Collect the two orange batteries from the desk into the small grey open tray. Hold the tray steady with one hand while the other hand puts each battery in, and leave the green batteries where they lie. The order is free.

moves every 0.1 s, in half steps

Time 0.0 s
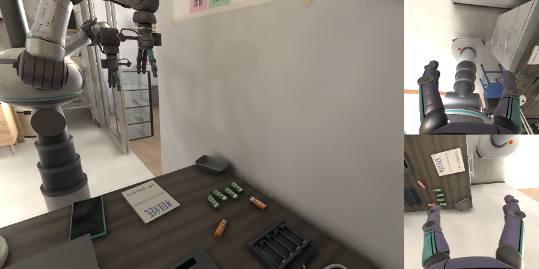C521 R460511396500600500441500581083t500450596i508549597m492549597e406457407 L415530446500600500559500419083t500550596i508451597m492451597e382479490

hold
R504502501500504500500t500504500i500496500m500496500 L505502495502504498500
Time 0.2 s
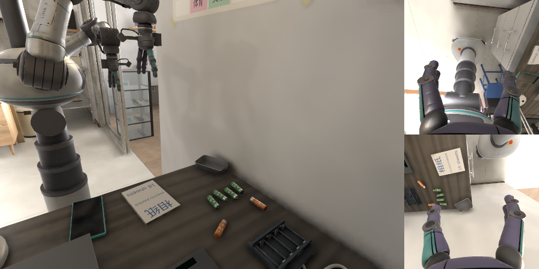C521 R460511396500600500441500581083t500450596i508549597m492549597e406457407 L415530446500600500559500419083t500550596i508451597m492451597e382479490

R513508502502510498500t500507500i500493500m500493500 L512504487506512491500
R529516500502520498500t500510500i500490500m500490500 L524510477511524482500
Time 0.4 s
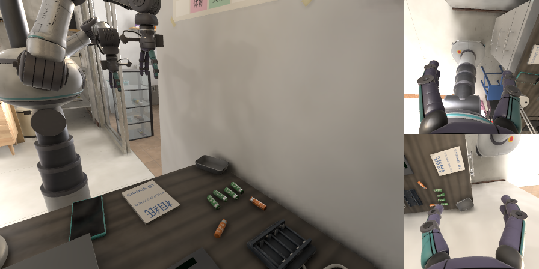C521 R462512396501600500445500584077t500455596i508543597m492543597e407458407 L417531444505600503554500416083t500550596i508451597m492451597e383479488

R544524503503530495500t500510500i500490500m500490500 L537516464515534472500
R552532506503536493500t500509500i500490500m500490500 L546520456517542466500
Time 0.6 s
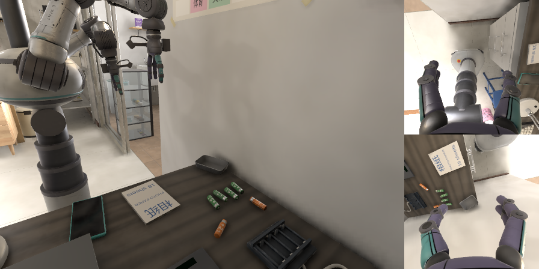C521 R467515397503600501456500590064t500462596i508537597m492537597e412459408 L422533440517598507541500409083t500550596i508451597m492451597e385478484

R556534505503538493500t500507500i500489500m500489500 L550522453516548460500
R556534505503540493500t500506500i500489500m500489500 L551522451512550457500
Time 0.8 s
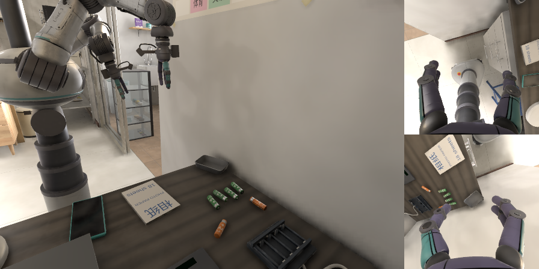C521 R473519397506600502470500595054t500466597i508531597m492531597e417462410 L428535435533594508523500403083t500550596i508451597m492451597e388478479

R557534507503542493500t500505500i500489500m500489500 L552522453508548458500
R558534506500542492500t500506500i500489500m500489500 L552524455503548456500
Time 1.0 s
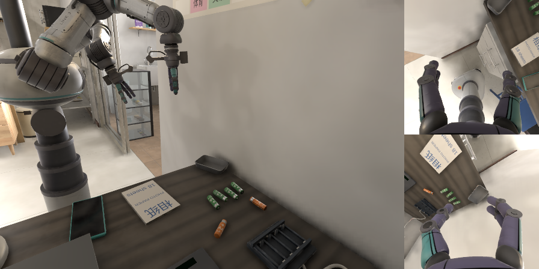C521 R480523398508600501486500599045t500469597i508525597m492525597e423465411 L434538429549587503505500400083t500550596i508451597m492451597e390479476

R558534506500540492500t500507500i500489500m500489500 L554524454499548455500
R557534507500540492500t500508499i500495499m500495499 L554524454495548456500
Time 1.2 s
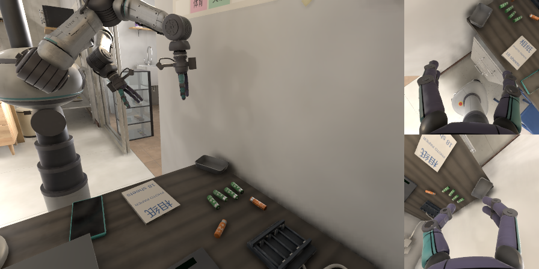C521 R485526398511599500497500600037t500472597i508520597m492520597e428469412 L438540426559580495492500400083t500550596i508451597m492451597e393481474

R556534505500540492500t500508499i500495499m500495499 L554522454491550457500
R557534507498540492500t500509500 L554522454487550458500
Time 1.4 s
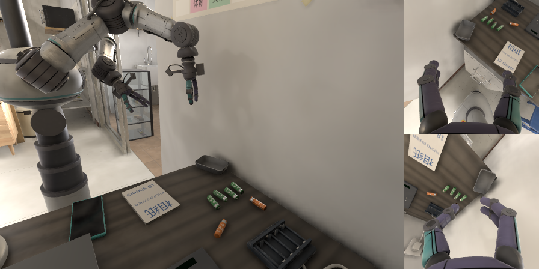C521 R493531399514599497516500599027t500478596i508516597m492516597e433473413 L446543419571567476468499405083t500550596i508451597m492451597e395486474

R557534507498540492500t500505500i500498500m500498500 L554524454483548458500
R556534505499540494500t500505500 L552522455480548461500
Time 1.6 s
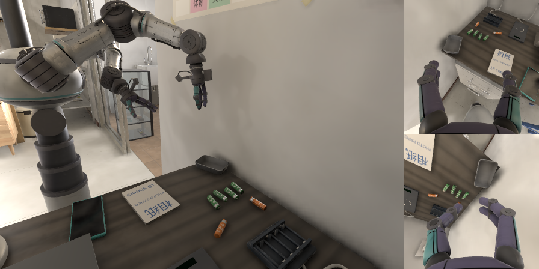C521 R499535400516599494531500595022t500482596i508515596m492515596e438479414 L452545413574553459452499412083t500550596i508451597m492451597e398495476

R554532505499538494500t500504499i500497500m500497500 L550520457478546464500
R544526505497532495500t500511496i500491497m500491497 L542518467482538471500
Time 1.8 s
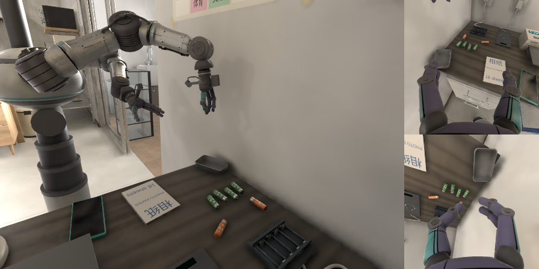C521 R505538400517598491544500590018t500484596i508514596m492514596e442485413 L457547409571540443438499422083t500550596i508451597m492451597e400506477

R529518504499522496500t500502500i500499500m500499500 L528514478488526480500
R516508501500512498500t500498501i500502501m500502501 L514506487492514489500
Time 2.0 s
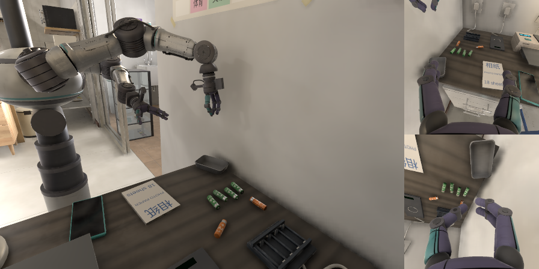C521 R507540401517598490550500587012t500488595i508511596m492511596e445489413 L459549407569534436432500427083t500550596i508451597m492451597e400514477

L505502495
R500500500i500503501m500503501
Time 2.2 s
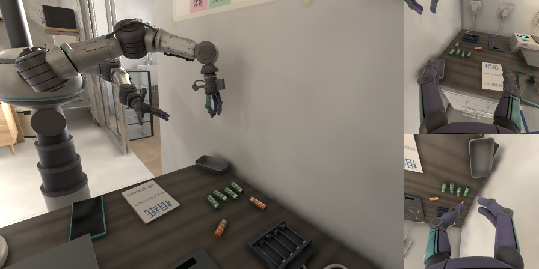C521 R508540400517598489551500586018t500485596i508514597m492514597e446490412 L460549406568533435431500428083t500550596i508451597m492451597e400517477

hold
Ri500501500m500501500
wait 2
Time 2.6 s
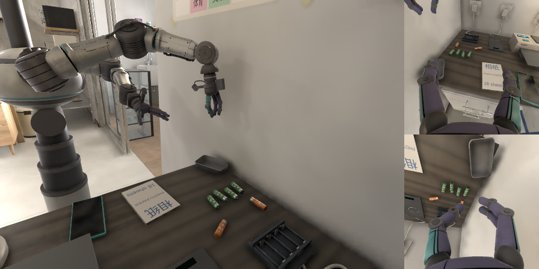C521 R508540400517598489551500586019t500484596i508515597m492515597e446490412 L460549406568533435431500428083t500550596i508451597m492451597e400517477

R500506500e500502498 L500506500e498512502
R500518500e499514496 L500518500e498524502
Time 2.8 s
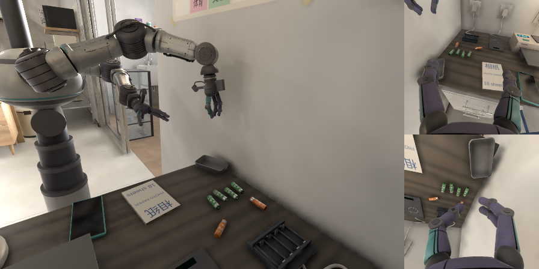C521 R508541401518598489551500586019t500484596i508515597m492515597e446490412 L460550406568533435431499428083t500550596i508451597m492451597e400518477

R498530500e498530498 L500532500e500532500
R498542500e498540500 L500542500e500540500
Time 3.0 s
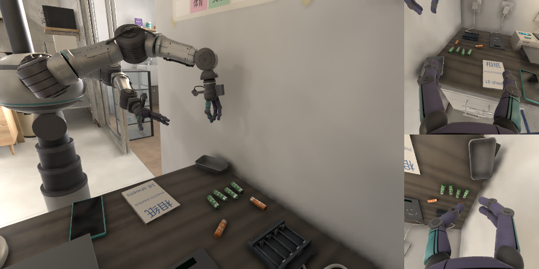C521 R508545401518598489551500586019t500484596i508515597m492515597e446493412 L460554406568533435431500428083t500550596i508451597m492451597e400521477

R500550500e500544502 L498550500e500550500
R500548498e500542502 L498546500e498548500
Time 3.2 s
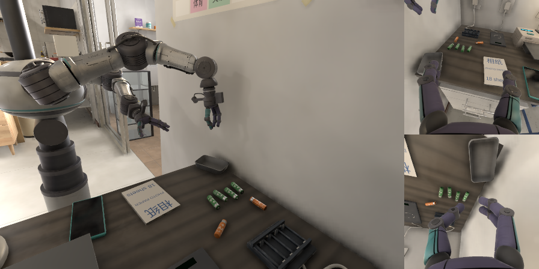C521 R508551401517598489551500586019t500484596i508515597m492515597e446498412 L460560406568533435431499428083t500550596i508451597m492451597e400527477

R500538498e498538500 L500538500e500538500
R500534500e498538500 L500536500e500536500
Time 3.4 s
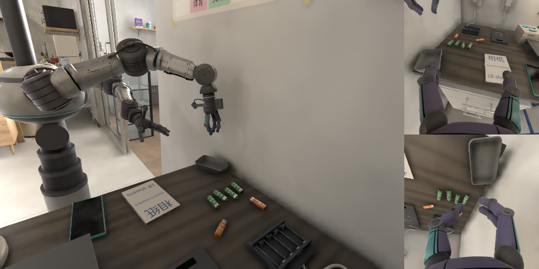C521 R508555400518598489551500586019t500484596i508515597m492515597e446502412 L460564406568533435431500427083t500550596i508451597m492451597e400531477

R500534500e498536500 L500536500e500536500
R500534500e498534500 L500534500e500536500
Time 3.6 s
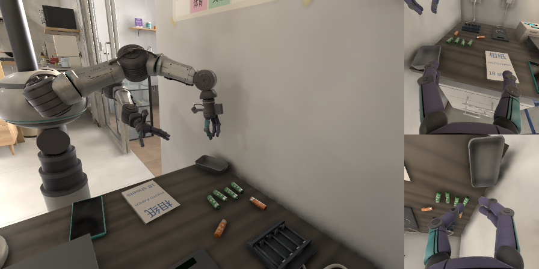C521 R508559400518598489551500586019t500484596i508515597m492515597e446507412 L460568406568533435431500427083t500550596i508451597m492451597e400535477

R500534500e498534500 L500534498e500534500
R500534500e498534500 L500534498e500534500
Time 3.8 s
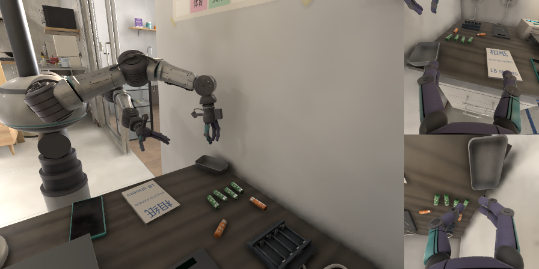C521 R508562400518598489551500586019t500484596i508515597m492515597e446510412 L460571406568533435431499427083t500550596i508451597m492451597e400539477

R500532500e498534500 L500532500e500534500
R498534500e498534500 L498534500e500534502
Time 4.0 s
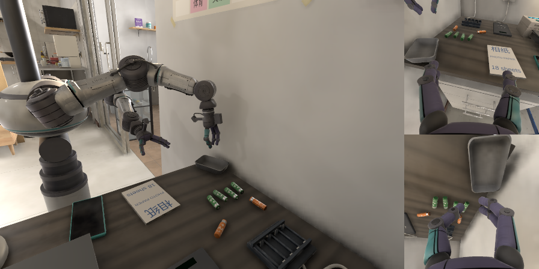C521 R508567400518598489551500586019t500484596i508515597m492515597e446514412 L460575406568533435431500427083t500550596i508451597m492451597e400543477

R498536500e498536500 L498536500e500536502
R500536500e500538500 L500536500e500538500
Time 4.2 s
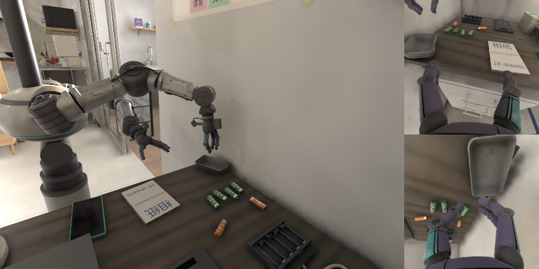C521 R508571400517598489551500586019t500484596i508515597m492515597e446518412 L460580406568533435431500427083t500550596i508451597m492451597e400547477

R500536500e500536500 L500534500e500536500
R500534500e500534500 L500534500e500534500
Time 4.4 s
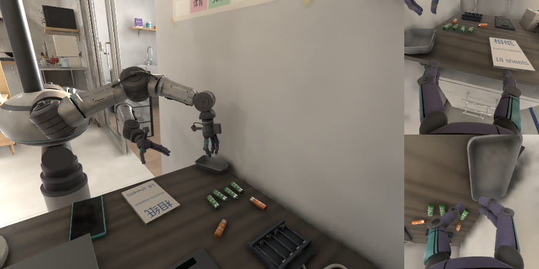C521 R508575401517598489551500586019t500484596i508515597m492515597e446522412 L460583406568533435431500427083t500550596i508451597m492451597e400551477

R500532500e498532500 L500532500e500532500
R500526500e498530498 L500526500e500526500
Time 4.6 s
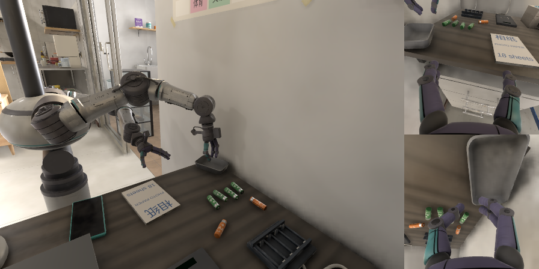C521 R508578401518598489551500586019t500484596i508515597m492515597e446526412 L460587406568533435431500427083t500550596i508451597m492451597e400555477

R500514500e498522498 L500514500e502516502
Re498510498 Le500504502
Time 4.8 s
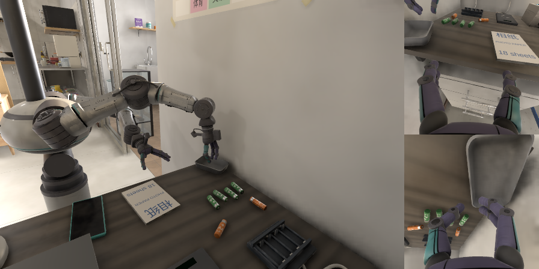C521 R508579401518598489551500586019t500484596i508515597m492515597e446528412 L460588406568533435431499427083t500550596i508451597m492451597e400557477

hold
hold
hold
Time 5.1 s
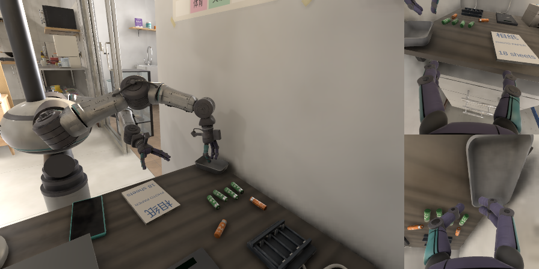C521 R508579401518598489551500586019t500484596i508515597m492515597e446529412 L460588406568533435431500427083t500550596i508451597m492451597e400556477

R498508500
R500518500
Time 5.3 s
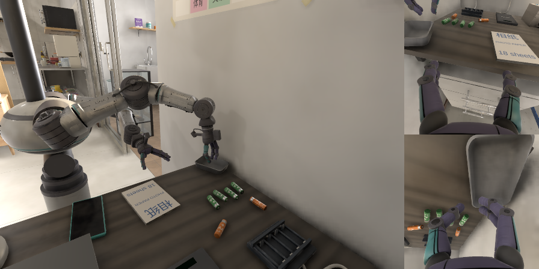C521 R508580401517598489551500586019t500484596i508515597m492515597e446529412 L460588406568533435431500427083t500550596i508451597m492451597e400556477

R500528500
R500536500
